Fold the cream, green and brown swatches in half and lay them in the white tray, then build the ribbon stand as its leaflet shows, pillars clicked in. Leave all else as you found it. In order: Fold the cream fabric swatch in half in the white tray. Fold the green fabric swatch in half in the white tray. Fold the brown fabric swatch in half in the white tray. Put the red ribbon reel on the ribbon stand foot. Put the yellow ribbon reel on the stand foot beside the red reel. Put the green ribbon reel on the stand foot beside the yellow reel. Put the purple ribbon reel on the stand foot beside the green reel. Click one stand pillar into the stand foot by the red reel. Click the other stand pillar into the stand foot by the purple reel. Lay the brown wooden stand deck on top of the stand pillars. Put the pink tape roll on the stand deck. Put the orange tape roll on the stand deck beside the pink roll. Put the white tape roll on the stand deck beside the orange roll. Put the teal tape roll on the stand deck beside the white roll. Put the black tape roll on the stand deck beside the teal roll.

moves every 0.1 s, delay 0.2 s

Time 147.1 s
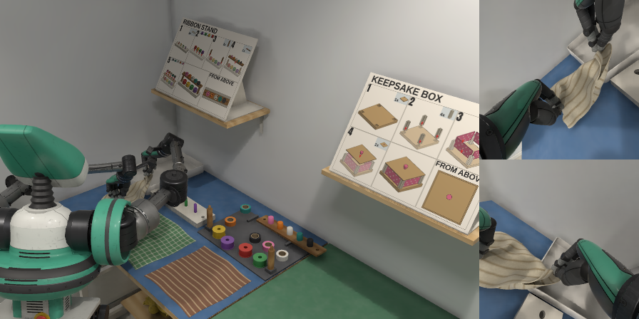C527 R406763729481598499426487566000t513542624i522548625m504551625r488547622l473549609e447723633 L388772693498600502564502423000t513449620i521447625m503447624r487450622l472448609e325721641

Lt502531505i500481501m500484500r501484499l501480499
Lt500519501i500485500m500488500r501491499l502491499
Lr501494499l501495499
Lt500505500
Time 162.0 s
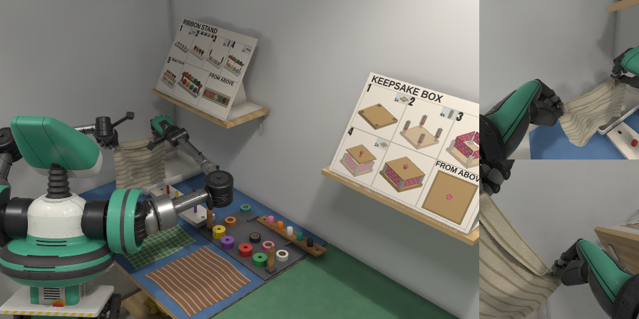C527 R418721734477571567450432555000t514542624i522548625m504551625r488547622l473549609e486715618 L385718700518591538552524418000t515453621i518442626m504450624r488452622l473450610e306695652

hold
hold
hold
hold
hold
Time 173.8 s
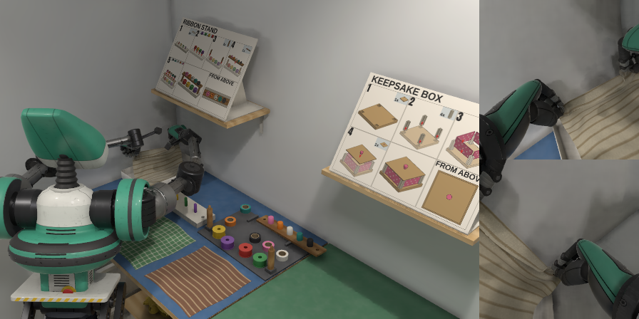C527 R427756784483583553446447565000t514542624i522548625m504551625r488547622l473549609e457730661 L391755753501594534552529419000t516453621i518442626m504450624r488452622l473450610e333717667

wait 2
R501501499498501500500 L501501499499500500500
R503504498497501500500 L501504497499501499500
R504507496495501499500 L503508496498501498500
R505510495494501499500 L503510495498501498500
R505510494494502499500 L504511494498501498500
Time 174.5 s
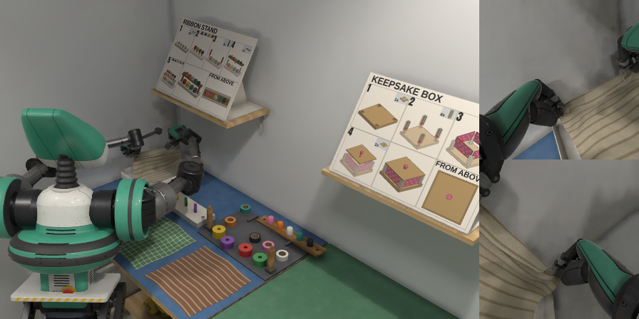C527 R428757784483584551447448567000t514542624i522549625m504551625r488547622l473549609e458730661 L392756752502594533551528419000t516453621i518442626m504450624r488452622l473450610e333718667

R506511494494502499500 L504511494498502498500
R506509493493501499500 L505510494498502498500
R506508493493501499500 L506509493497502498500
R507507493493501499500 L507508492497502499500
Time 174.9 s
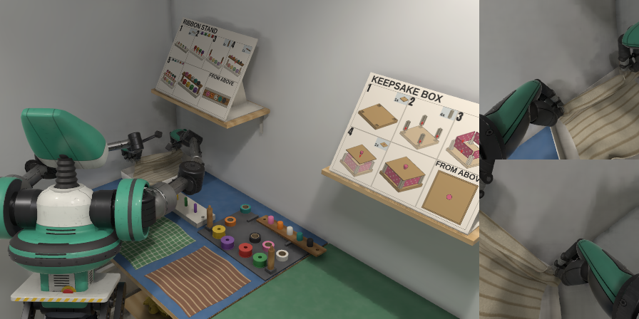C527 R430761781486589544448455573000t514542624i522549625m504551625r488547622l473549609e459729660 L394761750505595530551524417000t516453621i518442626m504450624r488452622l473450610e332720667

R508506492493501499500e504493499 L507508492497502499500
R508506492493502500500e504493499 L508507492497502499500
R508507492493502500500 L507507493496502499500
R507507492493501499500 L507507493496502499500
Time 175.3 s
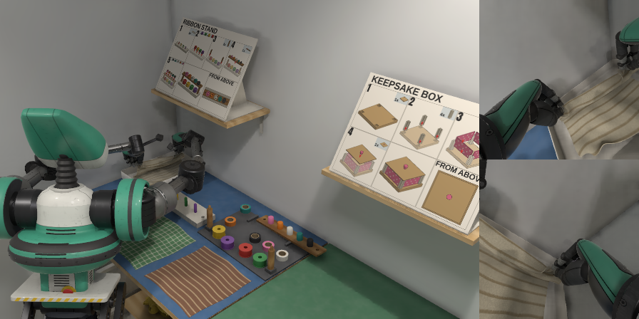C527 R433765778488593535448463577000t514542624i522549625m504551625r488547622l473549609e460727660 L397765747508596526549519415000t516453621i518442626m504450624r488452622l473450610e332722667

R508508492493501499500 L507508492496502499500
R508507492493501499500 L507508492497502499500
R508507492493501499500 L508507492497503500500
R508506492493501498500 L508507492497503500500
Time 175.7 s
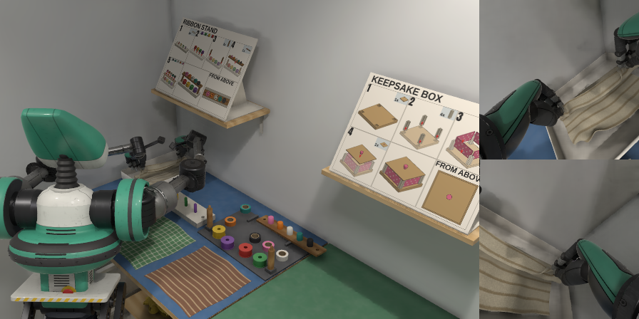C527 R437768775489596526450471582000t514542624i522549625m504551625r488547622l473549609e460726660 L400768744510597521547514413000t516453621i518442626m504450624r488452622l473450610e333723667

R508506492493502498500 L508506491496503500500
R507505492493502498500 L508507491496502500500
R507506492493501498500 L507507492496502500500
R506505494494501499500 L506506494497502500500
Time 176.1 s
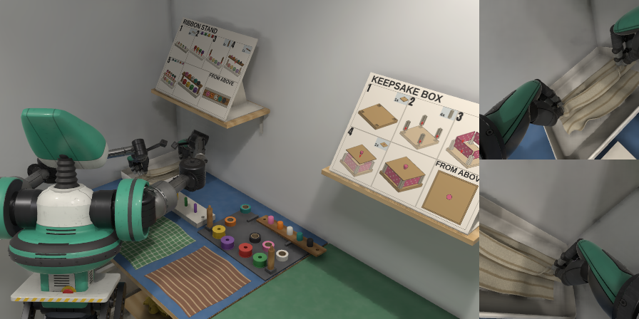C527 R440771771491598517451481585000t514542624i522549625m504551625r488547622l473549609e460725660 L403771740510598516543510410000t516453621i518442626m504450624r488452622l473450610e335725666

R505504495496501499500 L504504495498502500500
hold
hold
L500499500
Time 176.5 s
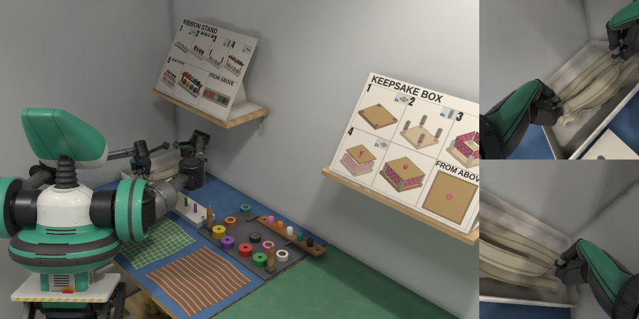C527 R442773768493599510452488587000t514542624i522549625m504551625r488547622l473549609e460725660 L405773738510599512541506409000t516453621i518442626m504450624r488452622l473450610e336726666

hold
R500500500
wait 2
R499501500499499500500 L500501500
R499503500 L500504500
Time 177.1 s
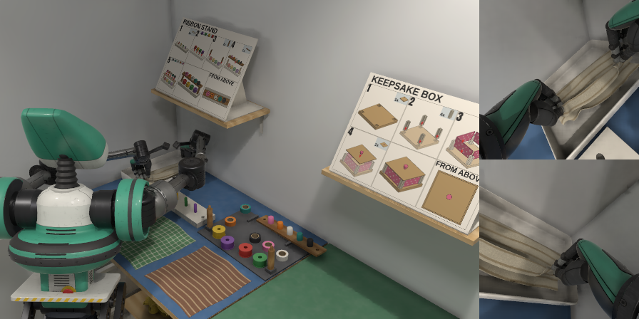C527 R443773768493599510452488587000t514542624i522549625m504551625r488547622l473549609e460725660 L405773738510599512541506409000t516453621i518442626m504450624r488452622l473450610e336726666

R499505500499499500500 L499507501499500501500
R499506499499498500500 L499509501
R498506499499498500500 L499507501
R498505499499498500500 L499506500
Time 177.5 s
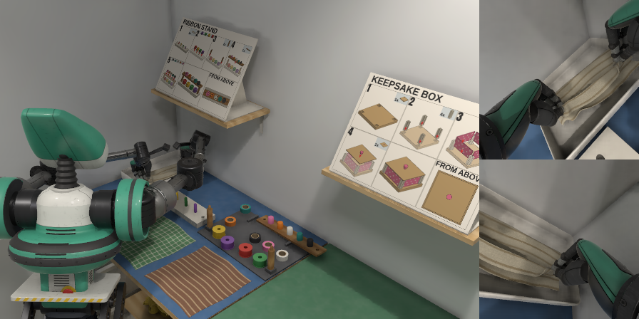C527 R442775768493599509450489586000t514542624i522549625m504551625r488547622l473549609e458726661 L405776738510599511541506409000t516453621i518442626m504450624r488452622l473450610e337727666

R499502500m501489495 L499503500
hold
hold
hold
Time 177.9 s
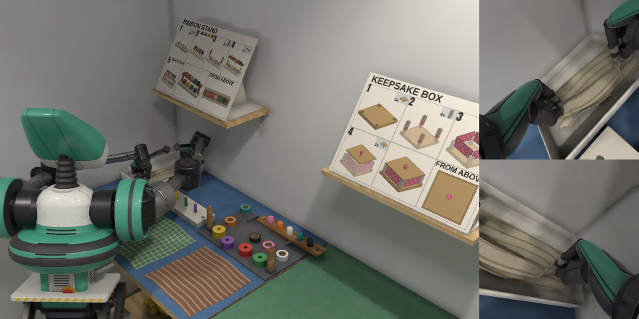C527 R442776768493599507449490585000t514542623i522549625m503551625r488547622l473549609e456727662 L405777738510599511541506409000t516453621i518442626m504450624r488452622l473450610e337728666

hold
Rt505528486i497483492m502492496r500501500l499501500 Lt503479489i502520492m501504498r499499500l499499500
Rt503513494i498496497m501501498r499508500l499505500 Lt501494497i503510496m501496500r499493500l500495500
Rt502493500i499511501m501511500r500515501l498514501 Lt500512502i503497499m500488501r500485500l499486500
Rt501484501i500517500m500512499r500517501l500519500 Lt498521503i502492499m500488501r500483500l500482500
Rt503481502i500516499m500514500r501510500 Lt498523503i500491499m500484501l500487500
Rm500508500r500508499 Lt499514502m500491501r500493500l501493499
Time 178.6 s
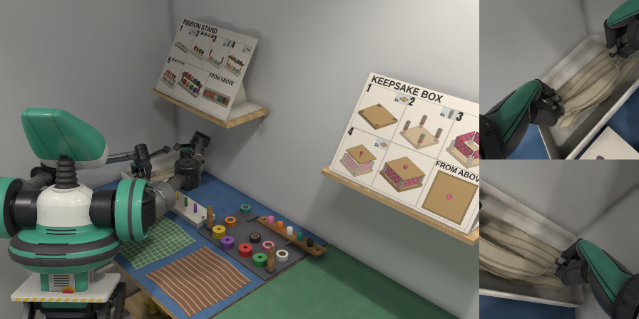C527 R442776768493599507449490585000t513541623i521556626m504558625r487557622l471558610e456727662 L405777738510599511541506409000t517457622i521441625m504443624r487442622l472441610e337728666

Rt500496500i500503500 Lt500504501i500497501m500496501
hold
Rl500501500 Li500501500l500499500
hold
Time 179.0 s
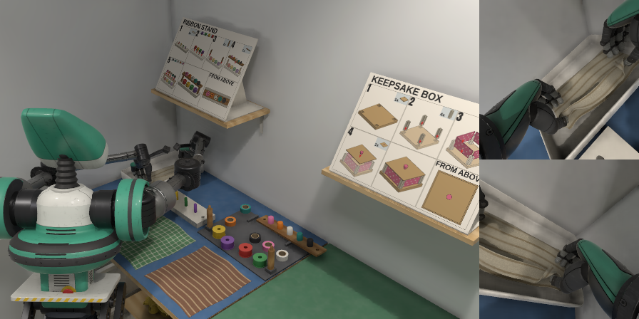C527 R442776768493599507449490585028t515525624i521568625m504568625r487567622l472569609e456727662 L405777738510599511541506409028t515475625i521432626m504432625r487432622l473431609e337728666

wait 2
R500494500 L500494500
R500488500 L499488500e500491501
R499480500 L499481500
R498475499 L499476499
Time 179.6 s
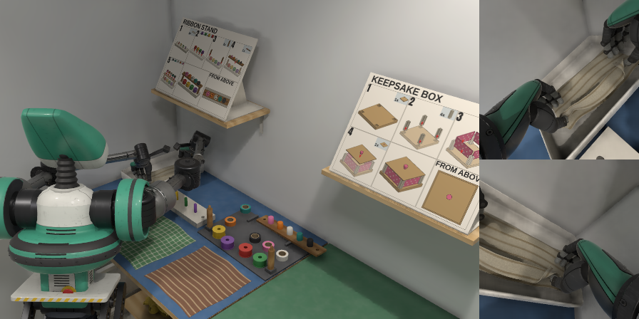C527 R442774768493599507449490585026t515526624i521567625m504568625r487568621l472570609e456726662 L405775738510599511541506409026t515474625i521433625m504433626r487432622l473430609e336726666

R498473498501501500500 L499474497500502500500
R499474496 L498473496501503500500
R499474494502502501500 L497474494502504500500
R498474494502502501500e517486490 L497475494502504499500
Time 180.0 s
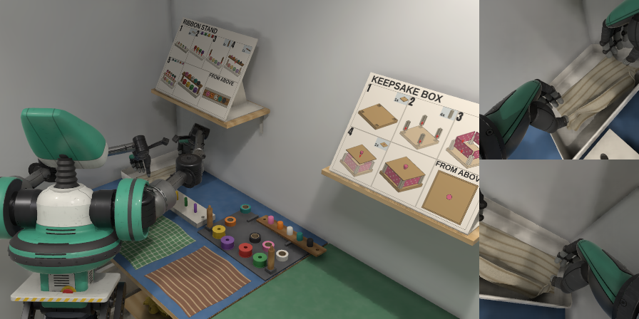C527 R441764768493599508450489586026t515526624i521567625m504568625r487568621l472570609e459721660 L404766737510599511539507408026t515474625i521433625m504433626r487432622l473430609e334722667

R498478495502502501500 L497479495501503499500
R498484497 L498485496501502500500
R500492498 L499492498
L500497499500501500500
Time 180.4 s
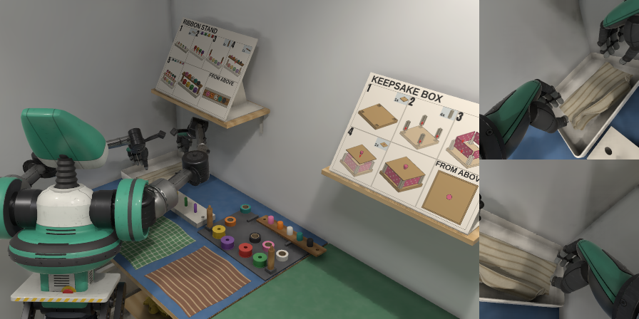C527 R441756766492599511452486587026t515526624i521567625m504568625r487568621l472570609e464717657 L403757735511599513535508407026t515474625i521433625m504433626r487432622l473430609e330719668

L500499500
hold
hold
B498500500
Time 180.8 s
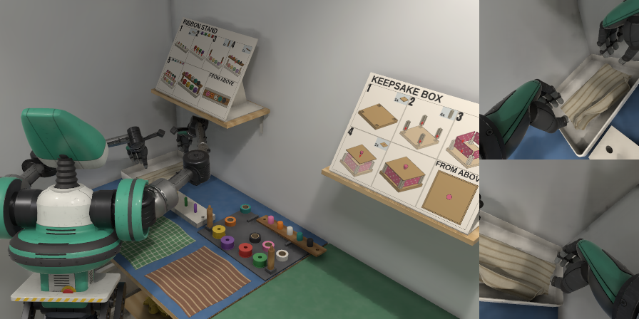C527 R441755766492599511452487587026t515526624i521567625m504568625r487568621l472570609e465717657 L403756736511599513534508406026t515474625i521433625m504433626r487432622l473430609e329718668

B491499499
B481498499
R500497497501500500500 B471496498
B461495497
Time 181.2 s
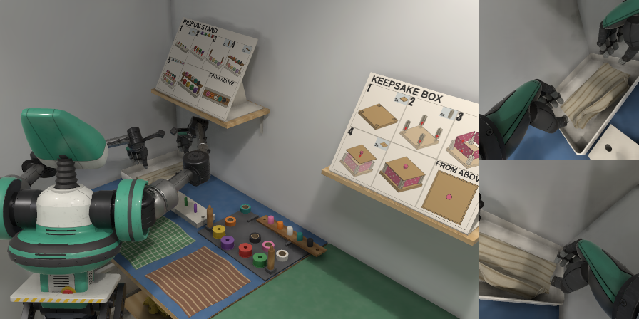C527 R441756763492599510452487587026t515526624i521567625m504568625r487568621l472570609e465717653 L404757733511599512534508406026t515474625i521433625m504433626r487432622l473430609e330718664

B452494497
B445494497
B439493496
B433492495
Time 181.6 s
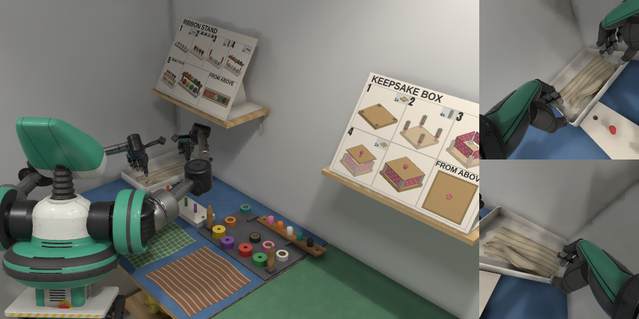C527 R445755743492599511453486587026t515526624i521567625m504568625r487568621l472570609e468717634 L407757714511599513533508406026t515474625i521433625m504433626r487432622l473430609e333718646

B429491495
B427491495
B427492495
B428492495
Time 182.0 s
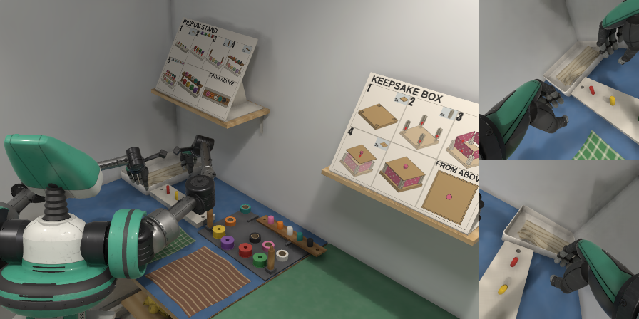C527 R451755714492599512454486588026t515526624i521567625m504568625r487568621l472570609e472717605 L412756685512599513532508406026t515474625i521433625m504433626r487432622l473430609e337718619

L499500500 B430492495
B434492495
B439493496
B446493496
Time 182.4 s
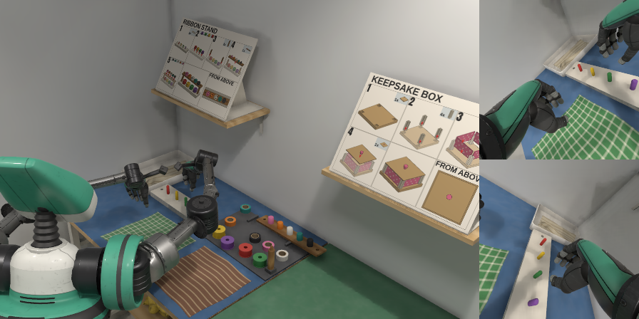C527 R456755684493599512455486588026t515526624i521567625m504568625r487568621l472570609e476717575 L417756655512599513531508405026t515474625i521433625m504433626r487432622l473430609e341718591

B455494497
B464496497
B473497498
B483498499
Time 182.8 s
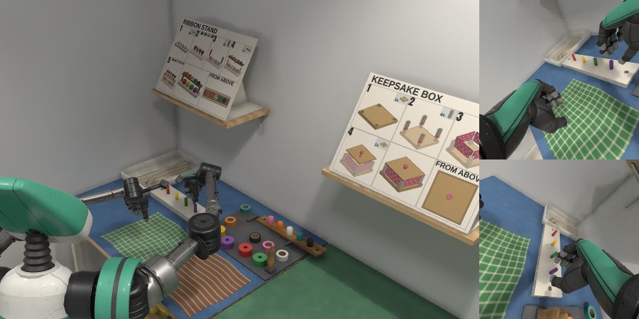C527 R459755664493599512456486589026t515526624i521567625m504568625r487568621l472570609e478717555 L420756636512598513530509405026t515474625i521433625m504433626r487432622l473430609e343718572

hold
hold
hold
hold
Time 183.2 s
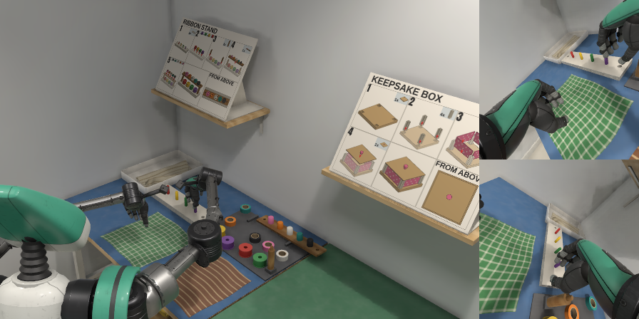C527 R459755660493599512456486589026t515526624i521567625m504568625r487568621l472570609e478717550 L420756632512599512530508405026t515474625i521433625m504433626r487432622l473430609e343718568

hold
hold
hold
hold
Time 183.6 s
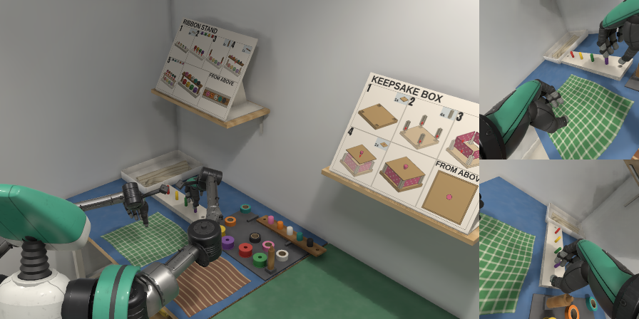C527 R459755660493599512456486589026t515526624i521567625m504568625r487568621l472570609e478717550 L420756632512599512530508405026t515474625i521433625m504433626r487432622l473430609e343718568

R500500500
hold
Rt500498500i500502500m500501500r500502500l500502500 Li500499500m500499500l500499500
R496501498499498500500t500493500i500507500m500507500r500507500l500507500 L497501497500498500500t500506500i500494500m500494500r500494500l500494500
R492503497499496499500t500492500i500508500m500508500r500507500l500508500 L492503494499496501500t500508500i500492500m500492500r500492500l500492500
R485506495498493498500m500506500 L485506491498493502500
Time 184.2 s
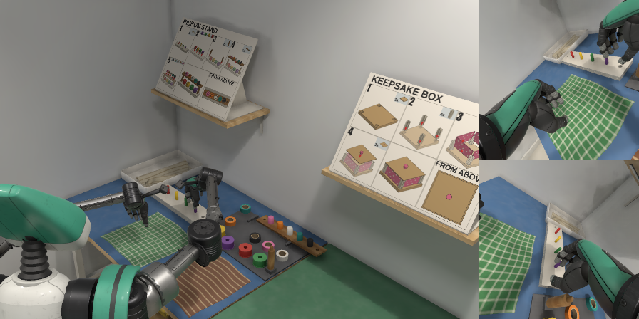C527 R459755660493599512456486589028t515525624i521568625m504568625r487569622l472571609e478717551 L420756632512599512530508405027t515474625i521432625m504432626r487432622l473430609e343718568

R480508492497491498500r500502500 L480508487498491503500
R476510491496489498500 L477510485497490503500
R476510491496489498500 L477511484497489504500
R476510491495488497500 L476511484497489504500
